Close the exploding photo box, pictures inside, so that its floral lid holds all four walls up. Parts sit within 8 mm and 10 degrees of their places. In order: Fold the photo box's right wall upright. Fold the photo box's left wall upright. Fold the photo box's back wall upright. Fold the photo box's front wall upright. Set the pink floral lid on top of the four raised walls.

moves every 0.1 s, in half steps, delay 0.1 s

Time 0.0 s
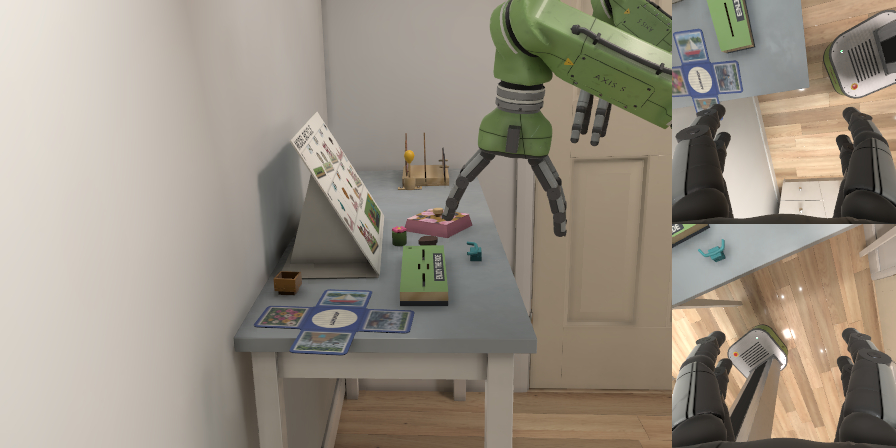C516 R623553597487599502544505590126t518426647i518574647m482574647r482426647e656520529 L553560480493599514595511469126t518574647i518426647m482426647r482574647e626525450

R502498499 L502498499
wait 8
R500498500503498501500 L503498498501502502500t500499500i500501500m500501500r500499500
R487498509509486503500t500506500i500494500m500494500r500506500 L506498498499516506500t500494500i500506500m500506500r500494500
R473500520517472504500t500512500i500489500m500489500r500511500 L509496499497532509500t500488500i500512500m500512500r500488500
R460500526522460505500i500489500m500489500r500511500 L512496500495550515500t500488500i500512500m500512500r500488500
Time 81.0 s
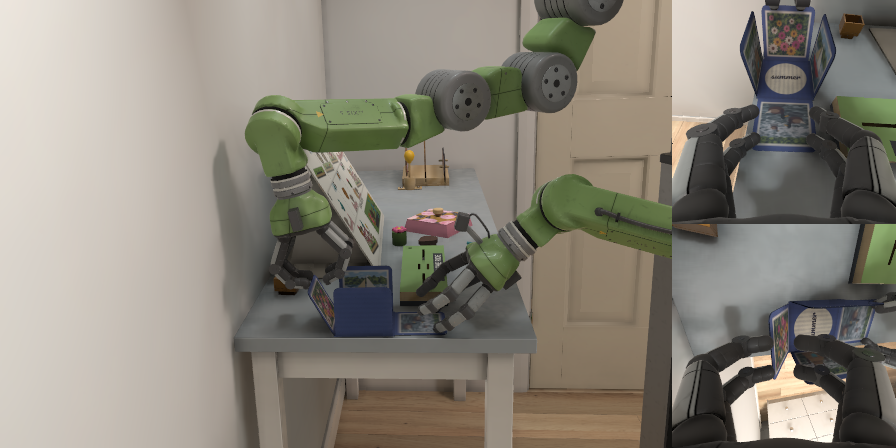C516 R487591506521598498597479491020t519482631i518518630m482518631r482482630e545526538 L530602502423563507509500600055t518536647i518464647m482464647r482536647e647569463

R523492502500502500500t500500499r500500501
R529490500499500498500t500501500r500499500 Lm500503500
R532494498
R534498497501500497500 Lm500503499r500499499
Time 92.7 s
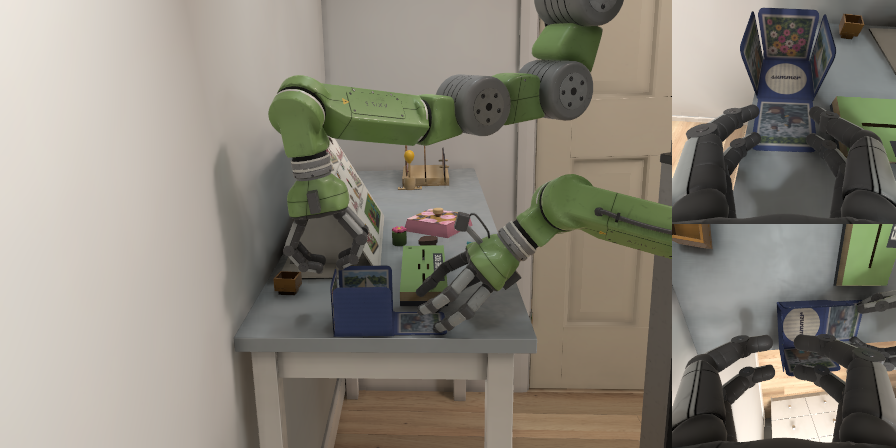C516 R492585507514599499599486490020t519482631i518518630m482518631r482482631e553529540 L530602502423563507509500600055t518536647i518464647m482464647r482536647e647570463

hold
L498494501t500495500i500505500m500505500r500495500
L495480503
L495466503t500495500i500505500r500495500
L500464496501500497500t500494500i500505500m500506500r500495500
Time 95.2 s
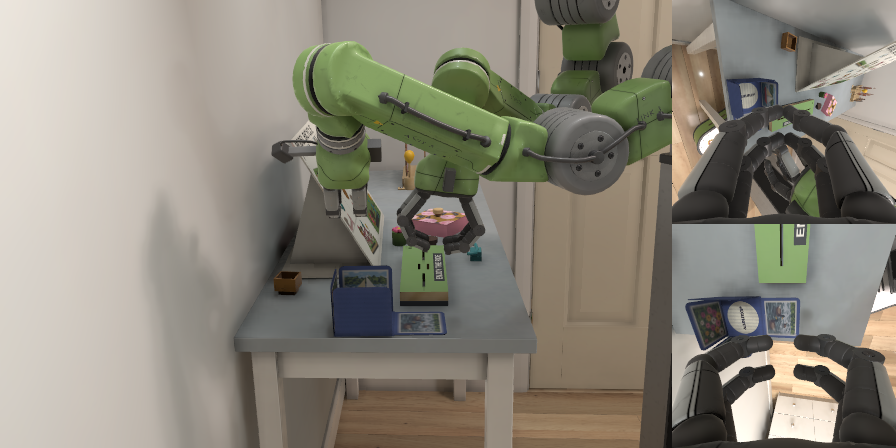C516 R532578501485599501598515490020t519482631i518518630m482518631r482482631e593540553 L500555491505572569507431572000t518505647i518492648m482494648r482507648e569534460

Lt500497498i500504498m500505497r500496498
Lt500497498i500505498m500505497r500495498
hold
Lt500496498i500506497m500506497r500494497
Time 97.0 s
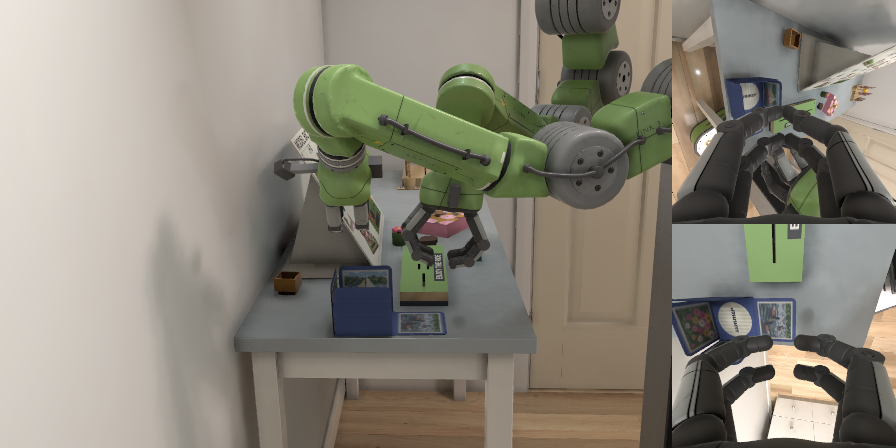C516 R533585500485599502598515490020t519482631i518518630m482518631r482482631e594544553 L500561492506572569506430572000t518505646i518492646m482495647r482508646e569539460

R503524501e497526499 L503524501t500498499e497524499
R503524501e497526499 L502524499e497524499
R503524501e499526498 L502524499r500496498e496524500
R502526499e497528499 L503526501e497524499
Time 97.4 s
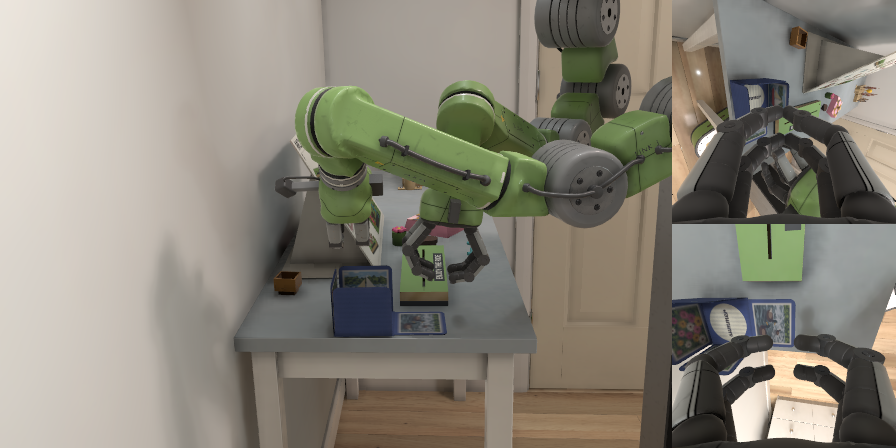C516 R533590500485599502598515491020t519482631i518518630m482518631r482482631e594550553 L500567492505572569507431572000t518505646i518492646m482495647r482508646e569545460

R500526500e499526498 L503524501e497524499
R501522502e497524499 L503522501e497524499
R503524501e497526499 L502522499e497524499
R503524501e497528499 L503524501e497524499
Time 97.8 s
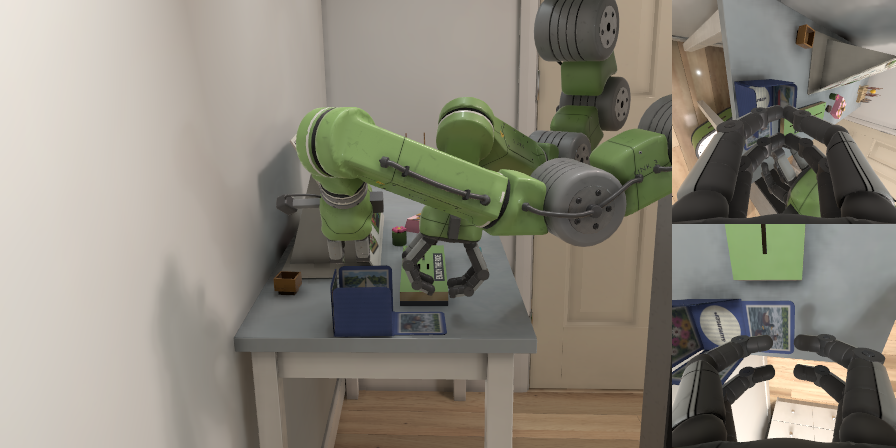C516 R533596500485599502598515491020t519482631i518518630m482518631r482482631e593556553 L500573492506572569506430572000t518505646i518492646m482495646r482508646e569551460

R503526501e497528499 L503526501e497524499
R502524499e497524499 L503524501e497524499
R502522499e497524499 L502522499e497524499
R501516502e497522499 L502514499e495520498
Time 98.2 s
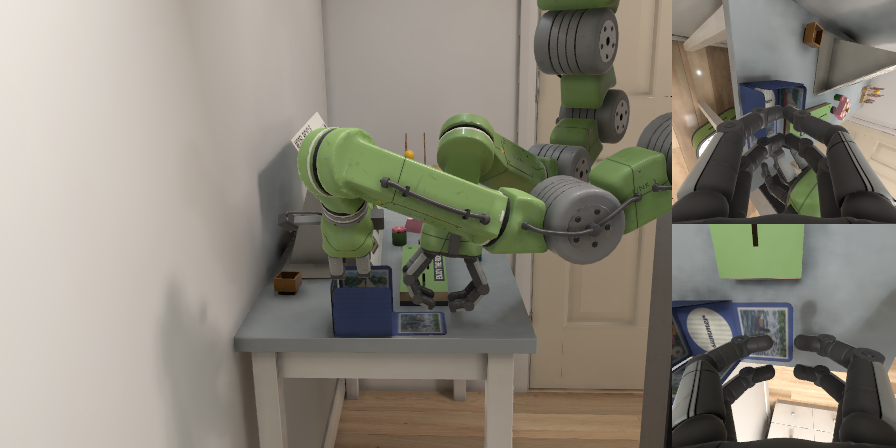C516 R533602500485599502598515490020t519482631i518518630m482518631r482482631e593562553 L500579492506572569507430572000t518505646i518492646m482495646r482508646e569556460

Re497512499 Le495510498
Re497502499 Lm500503498e496502500
Lr500497499
Lr500497499
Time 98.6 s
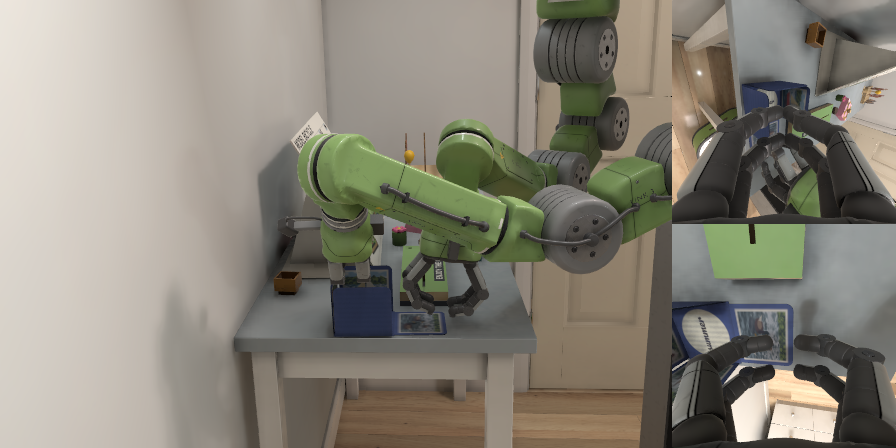C516 R533603500485599502598515491020t519482631i518518630m482518631r482482631e593565553 L500580492505572569507431572000t518505646i518492646m482495646r482508646e569559460

Lr500497498
R502502499 L505506502499504503500
R501508497498500496500 L508516503496510506500i500503498
R501512497499500494500 L508520503495512509500
R500516500499502494500 L503522501494510507500
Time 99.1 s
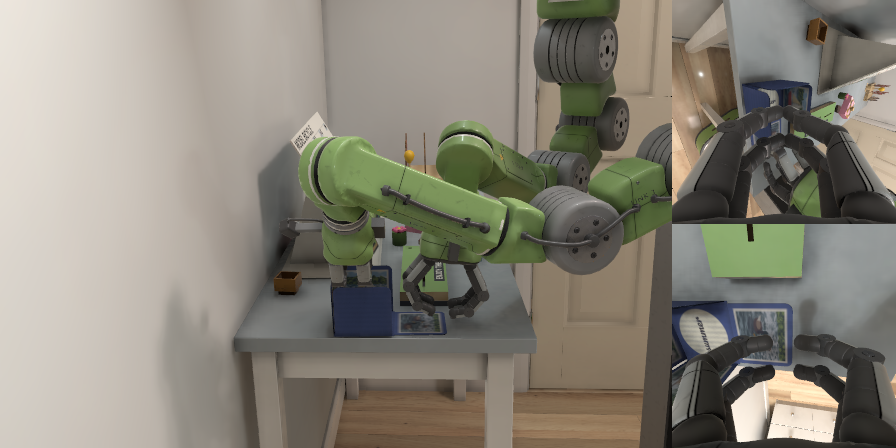C516 R533604500486599501599514491020t519482631i518518630m482518631r482482631e593565552 L501582492506573568511432572000t518505646i518492646m482495646r482508646e569560460

R500518500500502496500 L503520501497506504500
R500516500498500496500 L503516501
R502514499 L502510499
R502512499500500500500 L502510499
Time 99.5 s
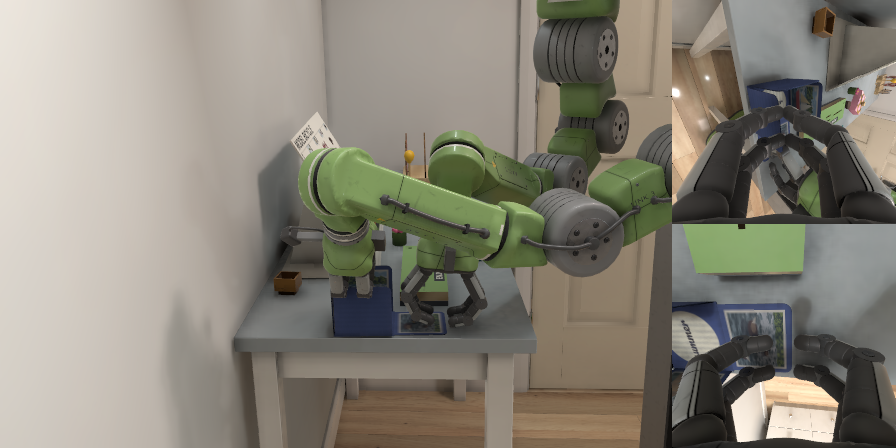C516 R533608500490600501599510490020t519482631i518518630m482518631r482482631e592566552 L501586492507574567516433573000t518505646i518493645m482496645r482508646e570561461

R502508499 L502510499i500502500
R500506500 L501512497
L503514496t500497498
L502514495t500497498i500499500m500499500
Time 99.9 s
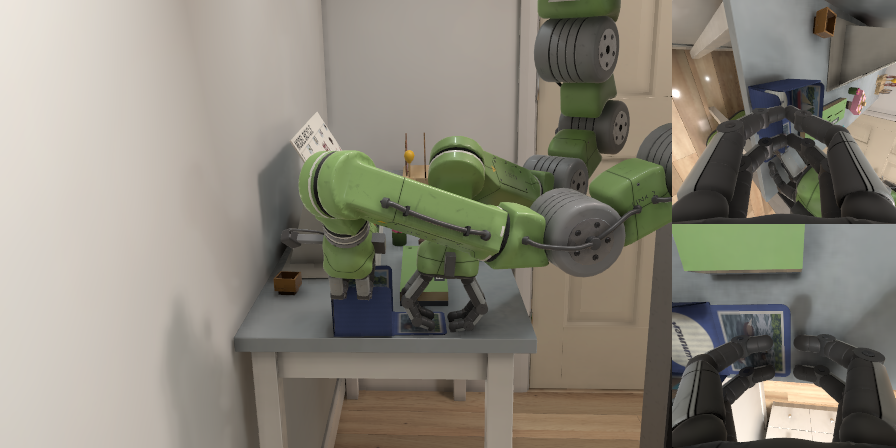C516 R533610499490600501599510490020t519482631i518518630m482517630r482482631e592567552 L501586492507574567517433573000t518507647i518495644m482498644r482510646e570561461

Ri500501501m500501501 Lr500495498
Li500498501
Lt500497498r500495498
hold
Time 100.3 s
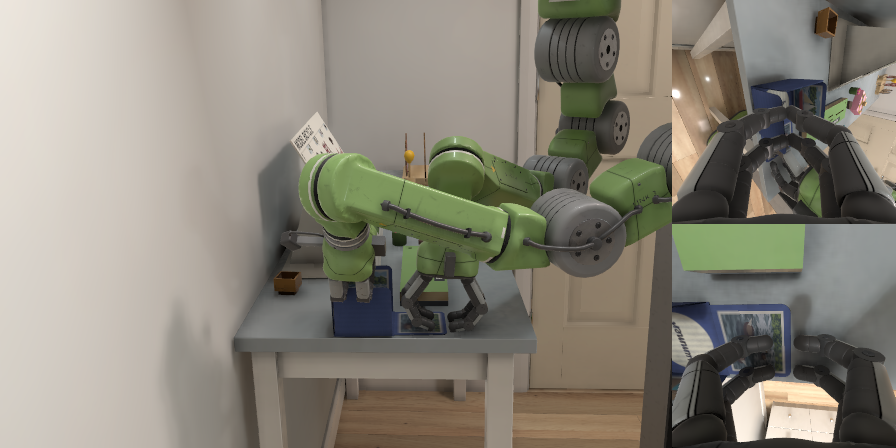C516 R533610499490600501599510490020t519482631i518518630m482518630r482482631e592567552 L501587491507574567517433572000t518508646i518496643m482499643r482511646e570561460

Ri500501502 Li500497501
Lt500497499i500497502m500497501r500495498
Rm500502502
R498504501
R494504501 L503510501t500497499i500496502
R489504501i500501502 Li500495502m500501500r500497499
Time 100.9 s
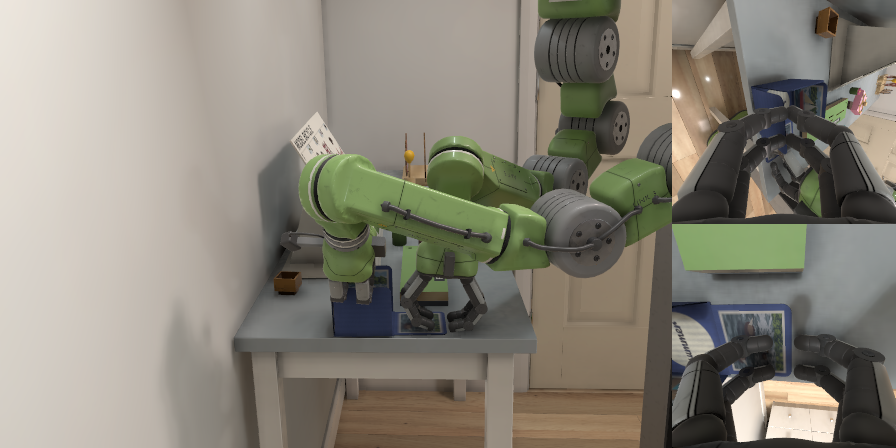C516 R533609499490600501599510490020t519482631i518518630m482518631r482482631e592567552 L501587491507574567517433573000t518509646i518497643m482495644r482509646e570561460

R487504501
R492506502 Lm500502500
R495506503 Lt500497499i500494503r500497499
Rm500499500
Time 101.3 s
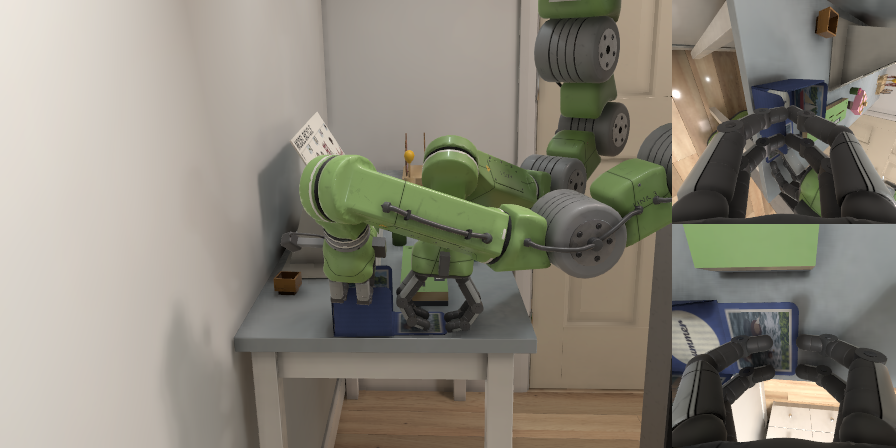C516 R531609499491600501599509490022t519482631i518520631m482520631r482482631e590567551 L501587491507574567517433573000t518509646i518497642m482495645r482509646e570561460

Rm500498500
Ri500498501 Lt500496498m500503499
Ri500497500m500497500
hold
R498504501i500496500m500496499 Li500494503m500503499r500496499
R501500502
R501498502m500496499 Lt500497499i500493503
R498494501i500497499
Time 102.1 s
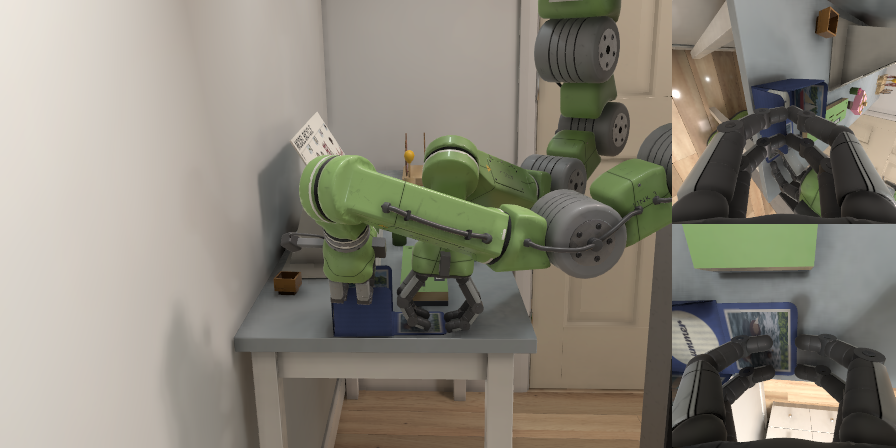C516 R531609499491600501599509490021t519482631i518519631m482519631r482482631e590566551 L501588491507574567517433572000t518509646i518497642m482495645r482509646e570561460

R498490501i500497499 Lm500504499
R498488501
R498486501500500504500i500497498m500496498
R496482502500500509500
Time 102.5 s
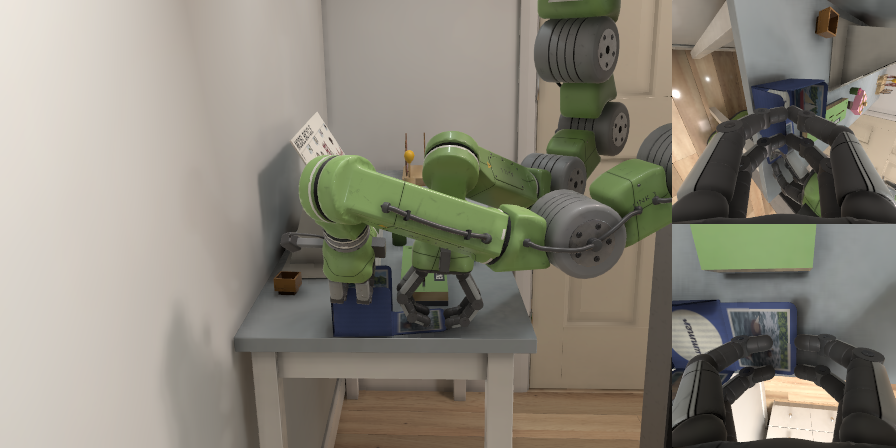C516 R531607499490600501599510490021t519482631i518518632m482519631r482482631e590566551 L501587491507574567517433573000t518509646i518497642m482496645r482509646e570561460

R496480502501500513500i500497498 Lm500503499
R496480500501500513500i500498499m500497498
R494480501501500513500 Lt500495498i500503498m500507497r500491496
R496480502502500514500i500501500m500501500 Lt500494498i500506498
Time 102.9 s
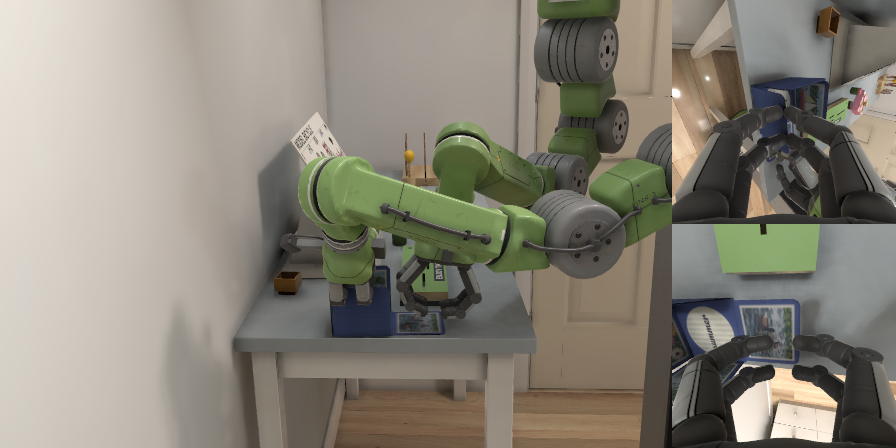C516 R530603499482598502598518490019t519482631i518516630m482515629r482482631e592565552 L501588491507574567516433573000t518507645i518491645m482496645r482510646e570561460

R496480502502500514500m500502502 Lt500494499r500490497
R494480501501500515500i500502501 Lt500494499i500506499m500506498
R494482501501500515500m500502501 Li500506499
R492482502502500514500 Lt500493498i500507498m500506498
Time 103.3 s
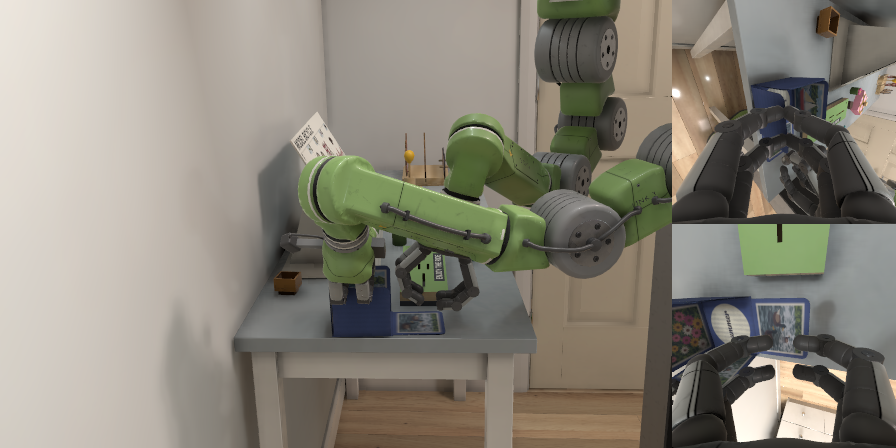C516 R528599500471596503595529490020t519482631i518517630m482517631r482482631e594566552 L501588491507574567517433573000t518505646i518492645m482498645r482507646e570561460

R490482502502500514500 Lm500506498
R489482501501500515500 Lr500491497
R489484501501500515500 Lt500492497
R488486503502500514500 Li500508497m500506497
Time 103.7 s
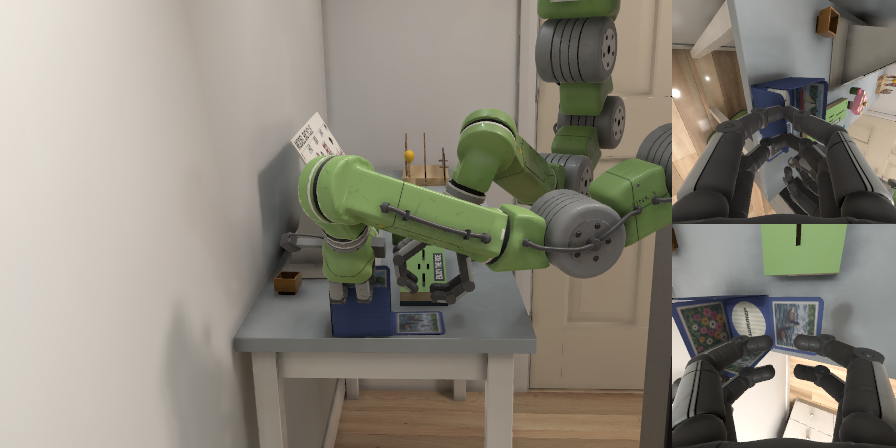C516 R526595500460592504591540491020t519482631i518518631m482518631r482482631e595566553 L501588491507574567517433573000t518505647i518493645m482499645r482508646e570561460

R487488506502500514500
R487488506500500513500
R491490504501500511500 Lt500492497m500507497
R496494502
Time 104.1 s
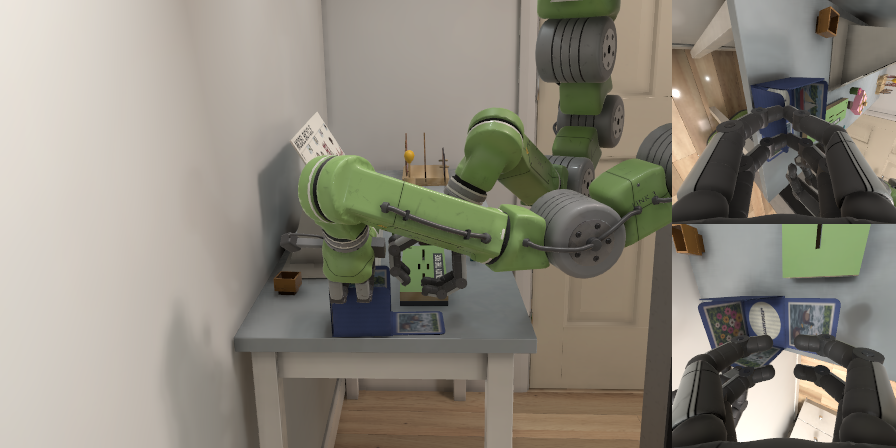C516 R522592501451587504587549491020t519482631i518518631m482518631r482482631e596567554 L501588491507574567517433573000t518505647i518493646m482499645r482508646e570561460

R498498501501500502500
hold
hold
hold
R525508510501492502500 L503498501
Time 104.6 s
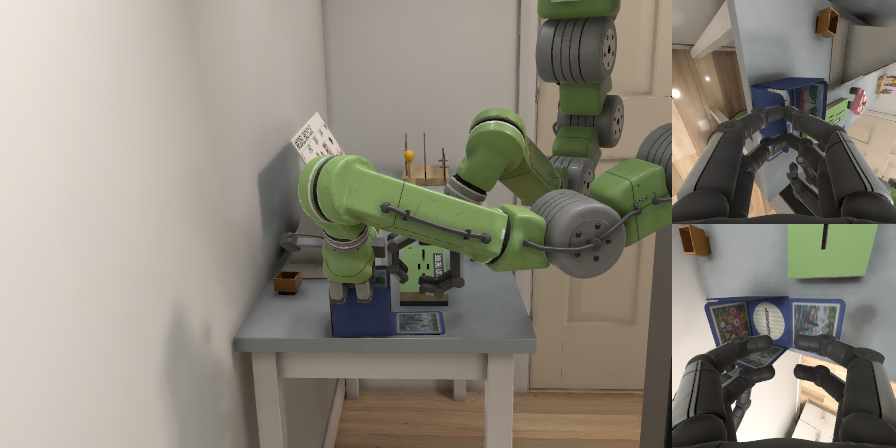C516 R522592501450586505586550491020t519482631i518518631m482518631r482482631e597568554 L501587491507574567517433572000t518504647i518493646m482499645r482508646e570561460

R547516520499484503500 L503490501
R549520524498482501500 L504482503
R539522522499484498500 L503476501t500496497m500506497
R524516513 Lt500495497i500508497r500490496
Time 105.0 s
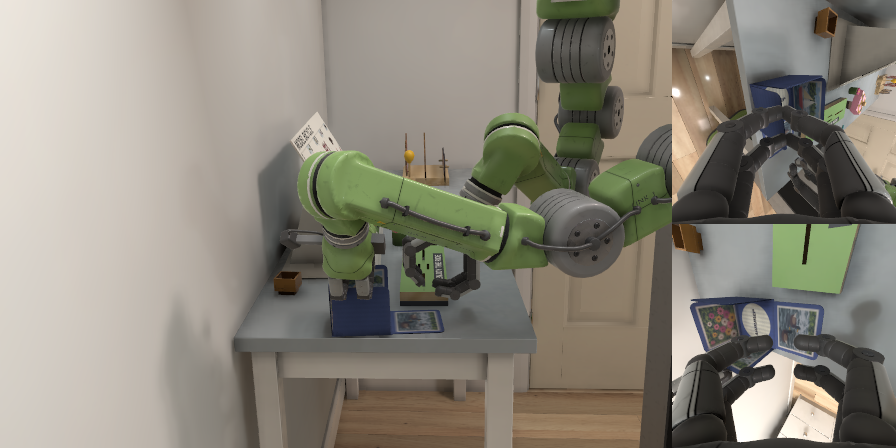C516 R529595504449586500586551499020t519482631i518518631m482518631r482482631e603570562 L501586491507574566516433573000t518502646i518493646m482498646r482508647e570561460

R508504503502498499500 L502494499t500494496i500510496m500509495r500488494
Lt500491496i500512495m500512494r500486494
Lt500490495i500514494m500514493r500485493
Lt500489495i500515493m500515492r500483492
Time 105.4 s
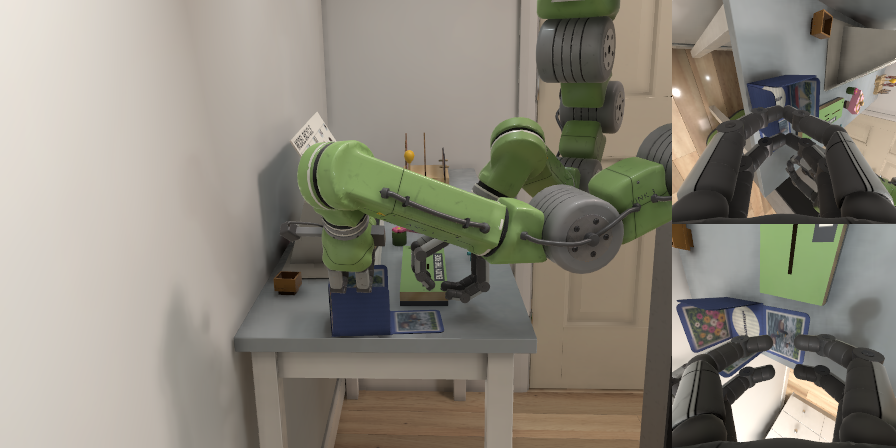C516 R532597506449586498586551503020t519482631i518518631m482518631r482482631e605571565 L501584491507574566516433573000t518504646i518493646m482497646r482508647e569560460

Lt500492496i500512495m500511494r500487494
R506502504500498500500 L503498501493500503500t500494497i500509496m500508495r500489495
R512508507500494500500 L505496502480498505500t500502498i500501498m500499498r500498497
R514510507500494500500 L507492506473496504500t500511499i500493500m500489500r500507499
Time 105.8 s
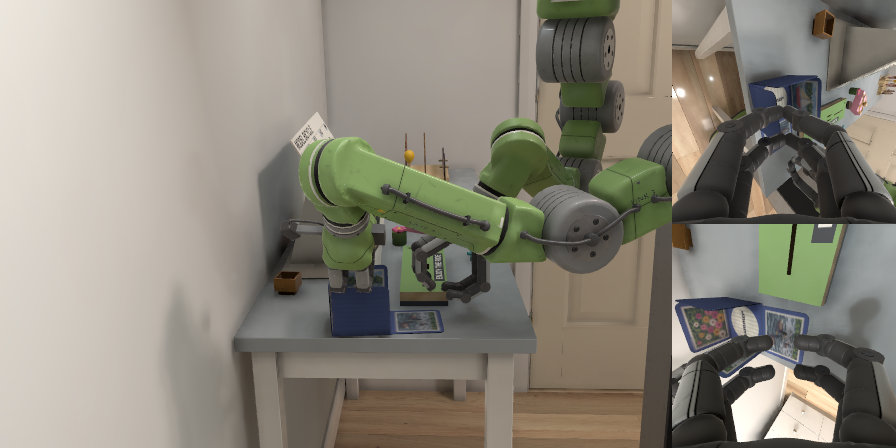C516 R532597506450586498586550504020t519482631i518518631m482518631r482482631e605571566 L501584491506577563517437576000t518504647i518493646m482496646r482508647e569560461

R511508506 L506492508470494503500t500513500i500489501m500487501r500510500
L506494508469494504500t500510501i500490502
L507496506469494504500
L507496506469494504500t500501500i500498500
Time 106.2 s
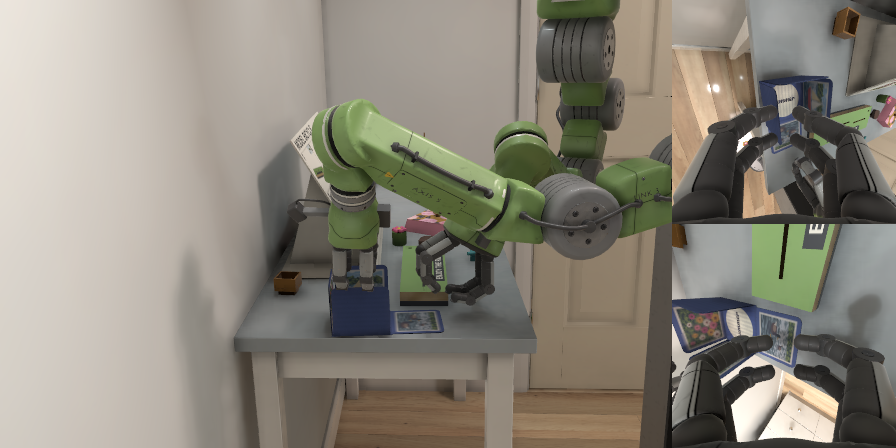C516 R534599507450586497586550506020t519482631i518518631m482518631r482482631e607571568 L502583492501590544515456589017t518517646i518484646m482484646r482516646e571557466

L505498506469496504500
L505498506469496504500t500499500i500501500r500499500
L508500507469494506500m500501500r500499500
L508502507471494505500
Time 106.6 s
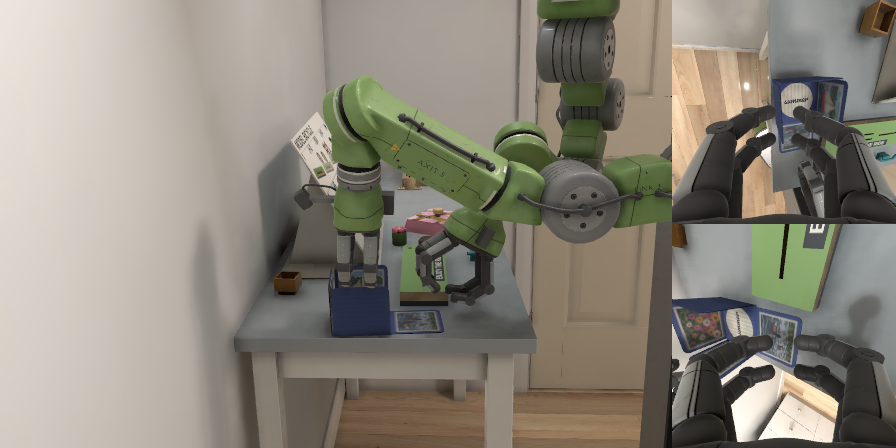C516 R534599507450586497586550506020t519482631i518518631m482518631r482482631e607571568 L502583493497597522512479597018t518517646i518483646m482483647r482517646e574554473

L505502506470496503500
L504508505477496502500
L504522503487498501500
L503528501
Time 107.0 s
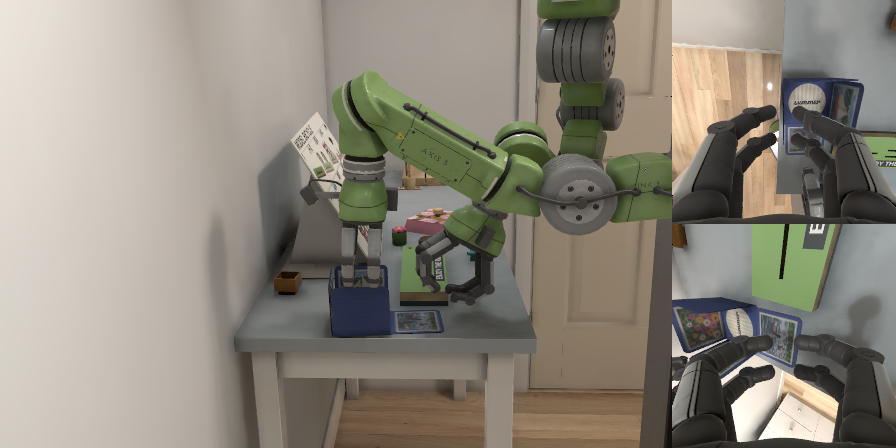C516 R534599507450586497586550506020t519482631i518518631m482518631r482482631e607571568 L503585493494600503509497600016t518516646i518484647m482484647r482516646e576553479

L502528499
L502520499
L502510499
L502504499
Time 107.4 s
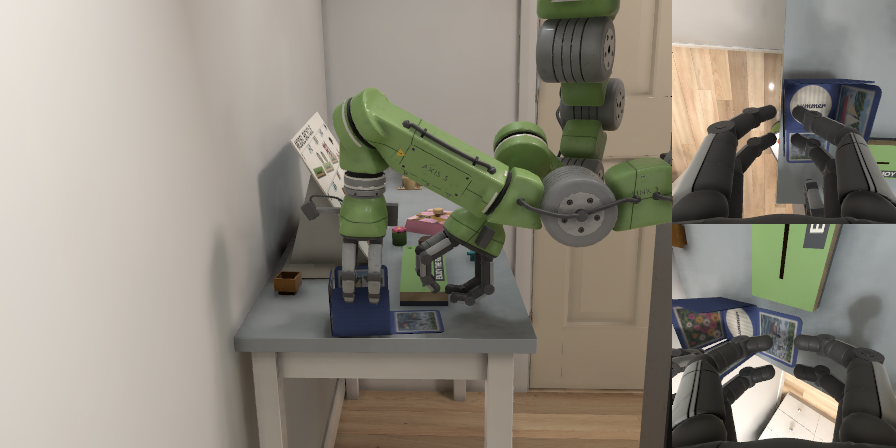C516 R534599507450586497586550506020t519482631i518518631m482518631r482482631e607571568 L503590493494600503509498600016t518516646i518484647m482484647r482516646e577558480

Le518462496
Le518460496
Le517460494
Le517460494
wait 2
L503498501501496502500t500496500i500505500m500505500r500496500
L504498503503492501500
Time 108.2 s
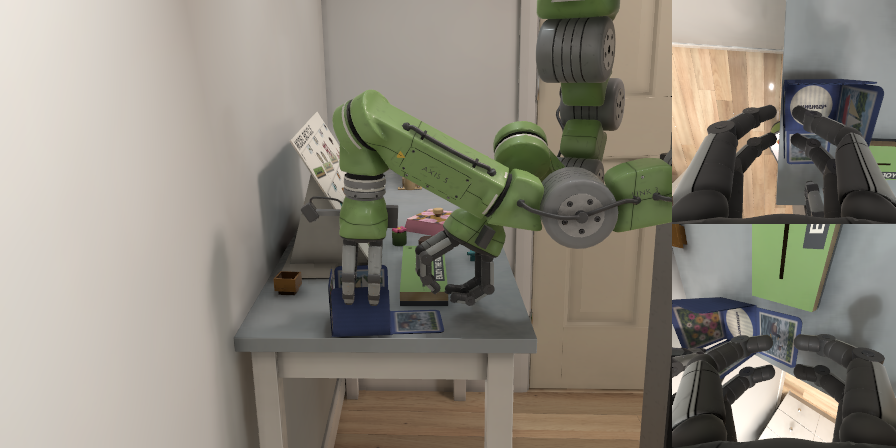C516 R534599507450586497586550506020t519482631i518518631m482518631r482482631e607571568 L503591493494600503509498600016t518516646i518484647m482484647r482516646e577558480

L504498503502494499500t500495500i500505500m500505500r500495500
Lt500496500i500505500m500505500r500495500
L502498499t500496500i500505500m500505500r500495500
Lt500496500i500505500m500505500r500495500
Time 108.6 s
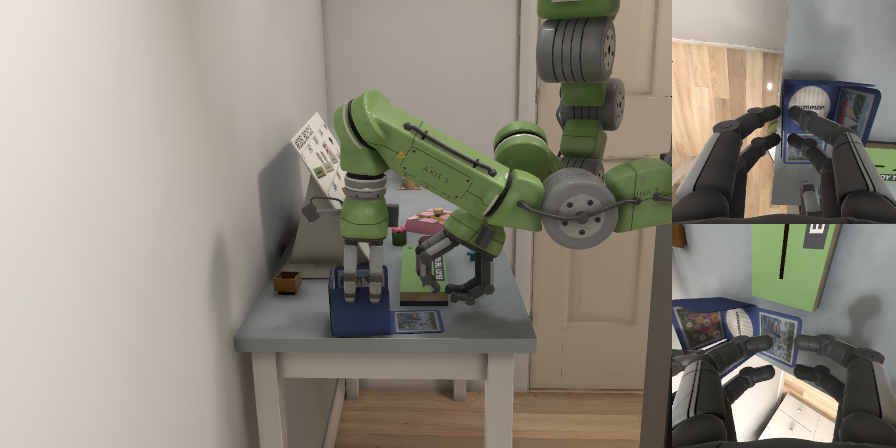C516 R534599507450586497586550506020t519482631i518518631m482518631r482482631e607571568 L503591494494600503505497600006t518511646i518489647m482489647r482512646e577558480

Lt500496500i500506500m500505500r500495500
Lt500496500i500504500m500504500r500495500
Lt500498499i500505498m500504498r500496498
Lt500495497i500509495m500509495r500492496
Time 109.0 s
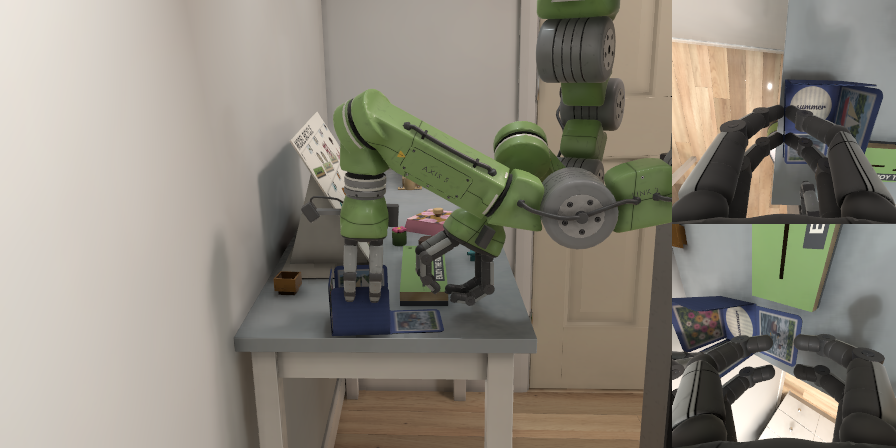C516 R534599507450586497586550506020t519482631i518518631m482518631r482482631e607571568 L503590494494600503505497600000t518508647i518493648m482493648r482508647e577558480

Lt500492495i500514492m500514492r500487493
Lm500513493
Li500512494m500512494r500488494
hold
hold
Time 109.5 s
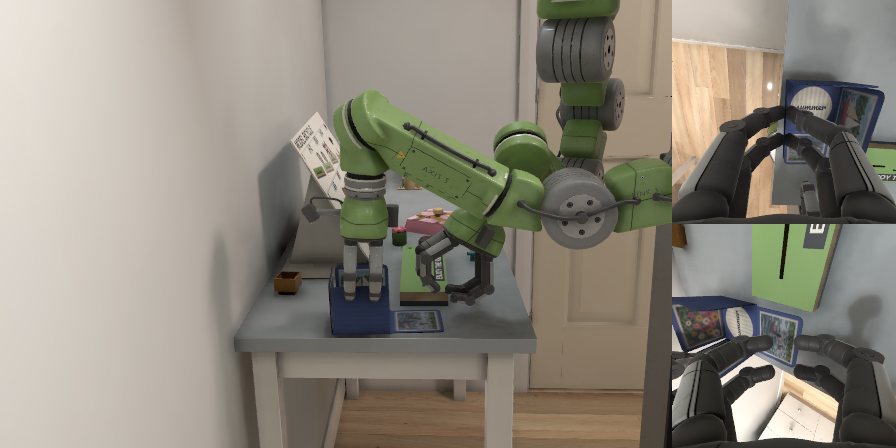C516 R534599507450586497586550506020t519482631i518518631m482518631r482482631e607571568 L503591494494600503505497600000t518507646i518495646m482494646r482507646e577558480

L500496500499500498500
Re499502498 L496496502499500494500e489476501
Re499504498 L491494504500500491500e481466502
L489494505500502491500
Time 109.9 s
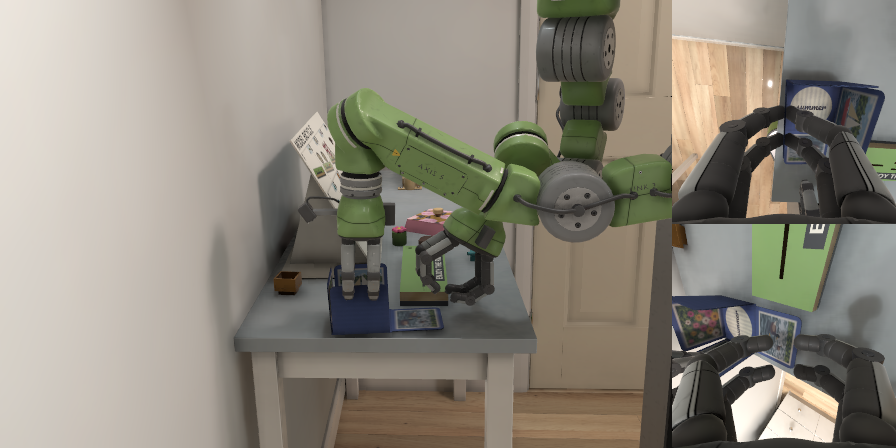C516 R534599507450586497586550506020t519482631i518518631m482518631r482482631e607572568 L502590494497600503505497600000t518507646i518495646m482494646r482507646e576556480

L486496507499504489500
L485494509499504489500
L485494511500502491500
L485494511498502492500
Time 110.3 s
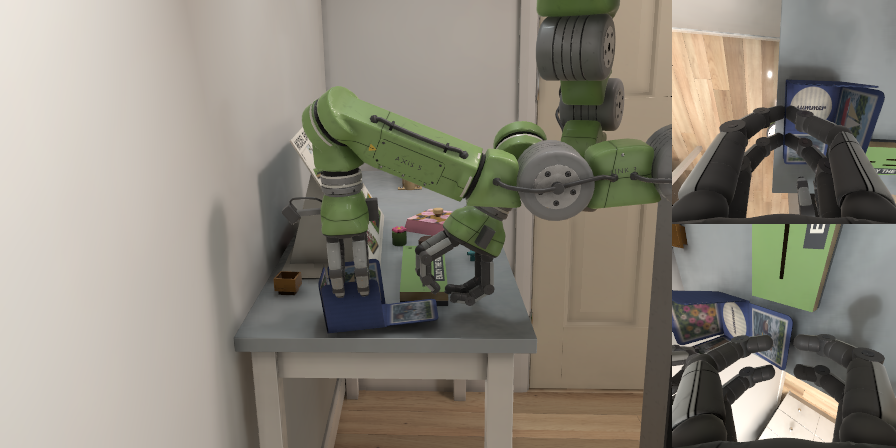C516 R534599507450586497586550506020t519482631i518518631m482518631r482482631e607572568 L499589496506600503507497600000t518507646i518495646m482494646r482507646e569549481

L488494508499504494500
L494496505500502496500
L497496504
L499498503500500500500
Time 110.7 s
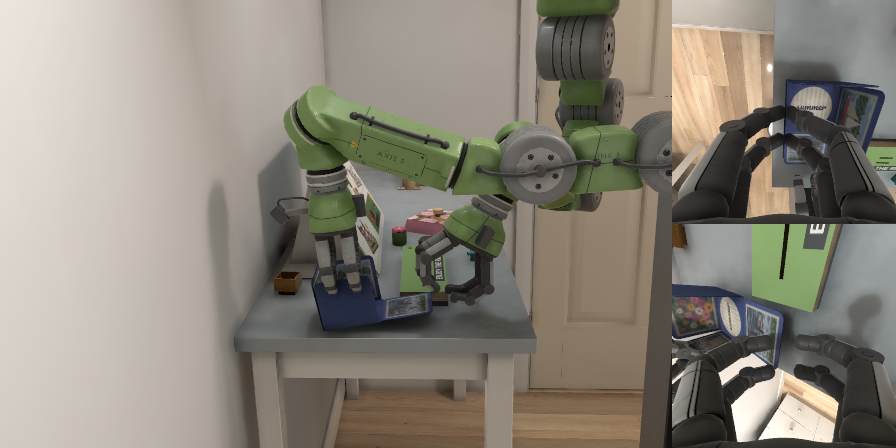C516 R534599507450586497586550506020t519482631i518518631m482518631r482482631e607572568 L496589498511599502509497600000t518507646i518495646m482494646r482507646e564543483

hold
hold
L502496499500500500500
hold
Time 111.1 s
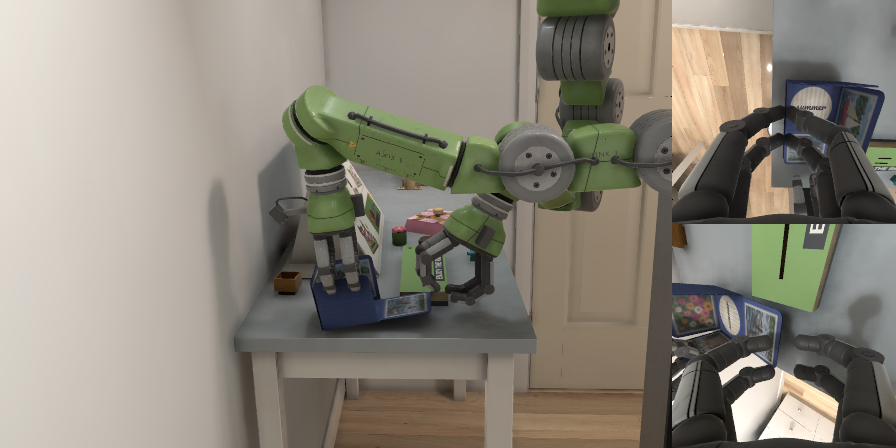C516 R534599507450586497586550506020t519482631i518518631m482518631r482482631e607572568 L496589498511599502509497600000t518507646i518495646m482494646r482507646e564543483

hold
R487506500500504500500e491516485
R474514501500506500500e488520479
R476518500e491512486
